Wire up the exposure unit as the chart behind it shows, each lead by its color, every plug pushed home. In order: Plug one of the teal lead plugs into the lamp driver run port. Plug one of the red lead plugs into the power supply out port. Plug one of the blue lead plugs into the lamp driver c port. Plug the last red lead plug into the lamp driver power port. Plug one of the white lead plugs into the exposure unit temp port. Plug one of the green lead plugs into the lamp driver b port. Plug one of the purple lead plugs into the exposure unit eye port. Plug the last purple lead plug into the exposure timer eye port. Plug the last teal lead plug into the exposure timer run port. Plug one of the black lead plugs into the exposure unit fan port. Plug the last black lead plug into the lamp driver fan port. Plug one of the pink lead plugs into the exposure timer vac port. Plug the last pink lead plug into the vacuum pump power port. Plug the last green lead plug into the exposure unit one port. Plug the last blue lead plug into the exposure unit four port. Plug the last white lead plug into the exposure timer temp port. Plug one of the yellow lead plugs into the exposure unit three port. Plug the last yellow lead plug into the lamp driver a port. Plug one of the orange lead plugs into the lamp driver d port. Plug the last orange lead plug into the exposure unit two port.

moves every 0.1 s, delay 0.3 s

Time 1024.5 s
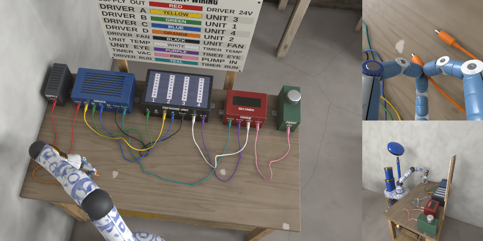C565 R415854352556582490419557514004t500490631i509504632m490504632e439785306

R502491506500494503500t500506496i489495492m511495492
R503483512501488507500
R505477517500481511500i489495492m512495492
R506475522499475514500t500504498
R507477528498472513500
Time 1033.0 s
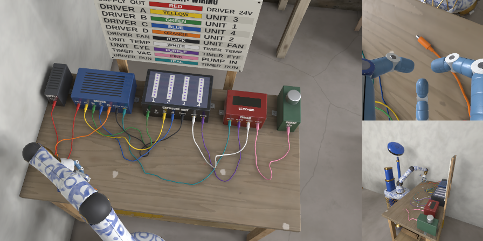C565 R408854343552584482421555529027t500479633i519511633m481510633e436785304

hold
hold
R507502498500498500500
R513506495500497500500
R514508494500497500500
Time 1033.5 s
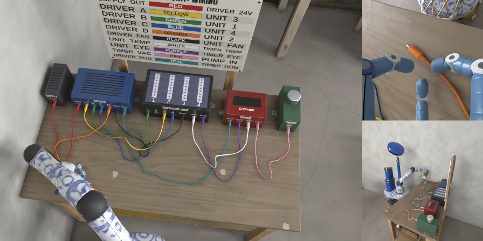C565 R408858342553582478424558531027t500479633i519511633m481510633e434787305

R512509495500497500500
R508510497
R504509498t500503500i497498500m503499500
R502506499t500506500i495497500m505498500
R500503500
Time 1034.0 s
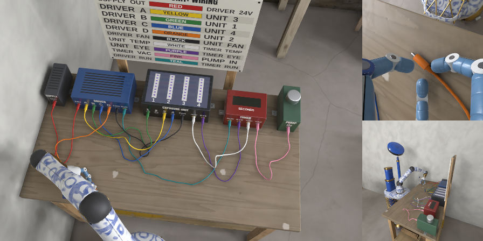C565 R414862339554582480423558528027t500479633i519511633m481510633e438783303

Rt500504500i495498500m504498500
R500502500t500504500i495498500m505498500
Rt500504500i495498500
R501502500t500504500i495498500m505498500
Rt500499500i495498500m505498500
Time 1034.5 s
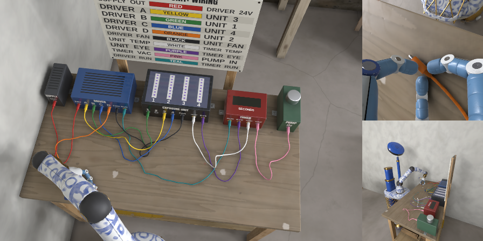C565 R414864339554582480423557528014t500485633i513507633m486507632e438783303

Ri499500499m505498500
Rt500501499i497499498m502500499
Rt500505497i495499496m504499496
R500499500t500506497i494498496m505499495
R500496500t500504499m504499497
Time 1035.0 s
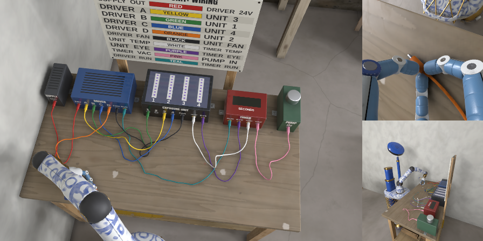C565 R414864339554582480423557528009t500486633i511505633m490504633e438783303

R500492500m504498497
R500490500m505498497
R500489500m505498496
R501487500
R500485500
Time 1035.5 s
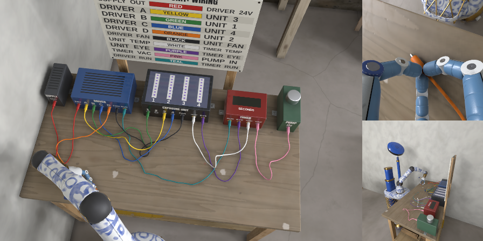C565 R414861339554582480423557528005t500490631i509504632m490505632e438783303

R500485500
R500491500t500502499i494498497m505498497
hold
R500499500
hold
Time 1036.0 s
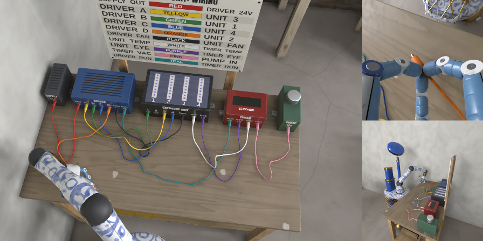C565 R414854339554582480423557528005t500490631i509504632m490505632e439781301

R502500499t500503499i493497496m507497496
R510498499501497502500t500503498i492496494m508497495
R521495499501494504500t500503498
R531492498502490507500t500504497i491495493m509496493
R538491497502486509500t500504498i490495493m510496493
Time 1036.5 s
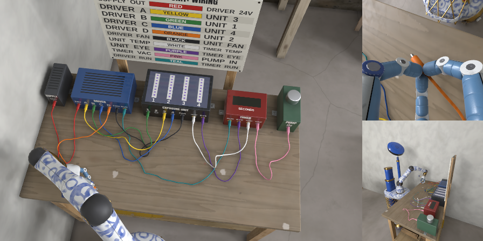C565 R417854339553583483421556526004t500491631i509504633m490505633e441779300

R543489496501483510500t500504498i489495492m511495492
R545489497501482510500
R545490497501483509500t500505498m512495492
R544490497500483508500i488495492
R544489498499482507500i488495491
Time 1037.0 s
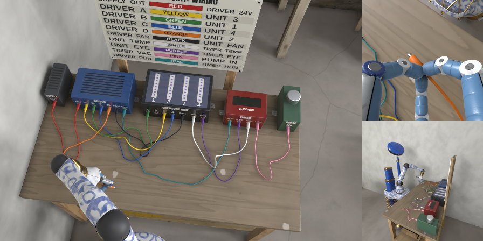C565 R439849338540592499408540502002t500493630i509503633m491503632e460765282

R545489498499482505500
R545490497499483504500
R544490498499483503500
R544490500499482502500
R541489505499482500500
